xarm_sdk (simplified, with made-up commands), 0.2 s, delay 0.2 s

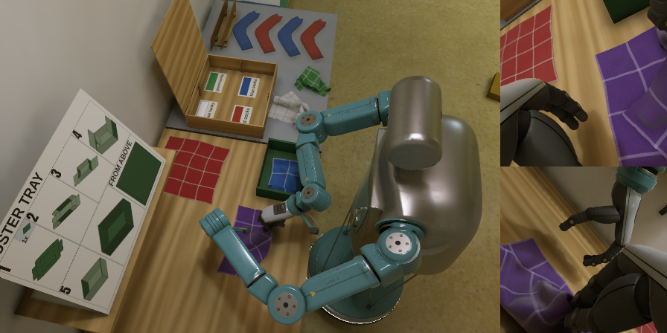R 421 147 104, 14 3 -99, 96 26 14, 0, tips 15 38 126, 21 50 126, 5 49 125. L 555 222 85, -15 30 -94, -42 84 34, 73, tips 15 -3 124, 21 -91 125, 4 -90 125. Base. Camera 358 618 1256, 13 -50 -85, -97 -25 0
right.set_servo_cartesian([421.1, 147.1, 104.1, 171.8, 0.2, 105.0])
right.set_gripper_position(0)
right.move_thumb(15.0, 38.0, 125.7)
right.move_index(21.0, 50.4, 125.6)
right.move_middle(4.7, 48.9, 124.5)
left.set_servo_cartesian([554.9, 222.5, 85.3, 160.3, 0.2, -153.3])
left.set_gripper_position(644)
left.move_thumb(15.2, -2.8, 124.3)
left.move_index(20.9, -90.7, 125.2)
left.move_middle(4.2, -90.3, 124.9)
base.move(0.0, 0.0, 0.0)

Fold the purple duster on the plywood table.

right.set_servo_cartesian([396.5, 150.3, 95.9, 171.5, 0.0, 108.0])
right.move_thumb(19.2, 72.0, 109.8)
right.move_index(18.8, 29.2, 115.9)
right.move_middle(5.3, 40.7, 119.9)
left.set_servo_cartesian([534.4, 203.7, 93.3, 156.6, -0.1, -157.9])
left.set_gripper_position(643)
left.move_thumb(15.4, -2.8, 124.8)
left.move_index(20.6, -90.5, 125.3)
left.move_middle(4.2, -90.4, 124.8)
base.move(-0.1, 0.0, 0.0)
